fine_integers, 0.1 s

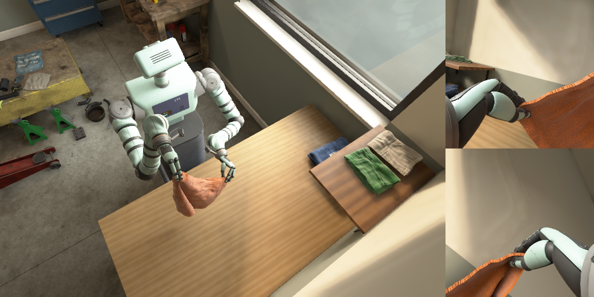R 546 -138 606, 75 -9 -66, 66 -5 75, 0, tips 12 30 106, 19 40 105, 4 41 106. L 529 65 284, 68 -61 -40, -72 -64 -26, 0, tips 13 -30 106, 19 -42 106, 4 -42 106. Base. Camera 864 -174 1342, -41 26 -88, 49 87 3
54622,-13769,60646,17768,16164,7163,0,1191,3018,10569,1870,3992,10482,434,4073,10580,52856,6493,28387,21417,-11961,15601,0,1335,-3001,10564,1874,-4202,10551,434,-4189,10590,0,0,0

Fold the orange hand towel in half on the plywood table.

54635,-14162,59427,17712,16273,8317,8,1544,5649,9476,1523,2509,9752,436,3266,10150,52700,8065,28743,21778,-12930,14955,0,1527,-5652,9472,1543,-2551,9738,422,-3321,10086,1,5,4
